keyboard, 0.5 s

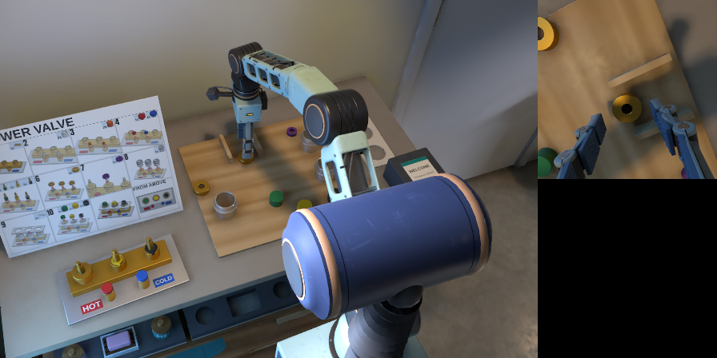R -9 1118 983, 0 100 -1, -19 1 98, 60. Base. Camera 1193, 4 79 61, 100 -5 0

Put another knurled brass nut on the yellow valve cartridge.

> d1 f9 w2 q2
